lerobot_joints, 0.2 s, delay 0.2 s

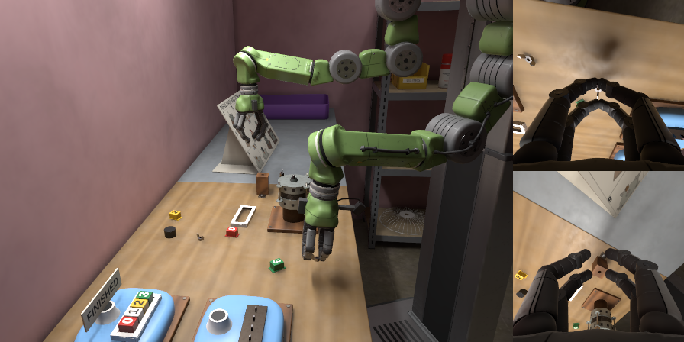R joints 20 -10 81 30 135 126 -74, 502 -353 176, 0 0 -100, -99 -16 0, 20, tips 18 -18 146, 18 18 147, -18 18 146, -18 -18 146. L joints 5 -12 41 71 144 117 30, 491 220 66, 10 -4 -99, 27 96 -2, 0, tips 18 4 144, 18 -7 146, -18 -3 144, -18 5 144. Torso joints 805. Base. Camera 768 906 563, -20 -91 -37, -97 23 -4
{"right_j1.pos": 20.1, "right_j2.pos": -10.2, "right_j3.pos": 81.4, "right_j4.pos": 29.9, "right_j5.pos": 135.4, "right_j6.pos": 125.9, "right_j7.pos": -73.8, "right_grip.pos": 16, "right_thumb_x.pos": 18.1, "right_thumb_y.pos": -18.3, "right_thumb_z.pos": 146.3, "right_index_x.pos": 18.4, "right_index_y.pos": 17.6, "right_index_z.pos": 146.6, "right_middle_x.pos": -18.4, "right_middle_y.pos": 17.9, "right_middle_z.pos": 146.2, "right_ring_x.pos": -18.4, "right_ring_y.pos": -17.8, "right_ring_z.pos": 146.2, "left_j1.pos": 5.1, "left_j2.pos": -11.7, "left_j3.pos": 40.8, "left_j4.pos": 71.3, "left_j5.pos": 144.0, "left_j6.pos": 116.6, "left_j7.pos": 30.5, "left_grip.pos": 0, "left_thumb_x.pos": 18.5, "left_thumb_y.pos": 4.3, "left_thumb_z.pos": 144.1, "left_index_x.pos": 18.4, "left_index_y.pos": -6.5, "left_index_z.pos": 145.8, "left_middle_x.pos": -18.4, "left_middle_y.pos": -3.4, "left_middle_z.pos": 144.4, "left_ring_x.pos": -18.4, "left_ring_y.pos": 5.1, "left_ring_z.pos": 144.4, "t1.pos": 804.8, "forward.pos": 0.0, "left.pos": 0.0, "turn_left.pos": 0.0}

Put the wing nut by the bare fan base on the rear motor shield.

{"right_j1.pos": 20.2, "right_j2.pos": -10.2, "right_j3.pos": 81.3, "right_j4.pos": 29.9, "right_j5.pos": 135.4, "right_j6.pos": 125.9, "right_j7.pos": -73.8, "right_grip.pos": 16, "right_thumb_x.pos": 18.1, "right_thumb_y.pos": -18.4, "right_thumb_z.pos": 146.3, "right_index_x.pos": 18.4, "right_index_y.pos": 17.7, "right_index_z.pos": 146.6, "right_middle_x.pos": -18.4, "right_middle_y.pos": 18.2, "right_middle_z.pos": 146.3, "right_ring_x.pos": -18.4, "right_ring_y.pos": -18.1, "right_ring_z.pos": 146.3, "left_j1.pos": -3.9, "left_j2.pos": -15.2, "left_j3.pos": 41.6, "left_j4.pos": 79.3, "left_j5.pos": 136.8, "left_j6.pos": 123.5, "left_j7.pos": 65.4, "left_grip.pos": 0, "left_thumb_x.pos": 18.5, "left_thumb_y.pos": -33.9, "left_thumb_z.pos": 111.4, "left_index_x.pos": 18.4, "left_index_y.pos": 46.6, "left_index_z.pos": 88.2, "left_middle_x.pos": -18.4, "left_middle_y.pos": 45.9, "left_middle_z.pos": 89.1, "left_ring_x.pos": -18.4, "left_ring_y.pos": -44.9, "left_ring_z.pos": 91.0, "t1.pos": 804.8, "forward.pos": 0.0, "left.pos": 0.2, "turn_left.pos": 0.0}
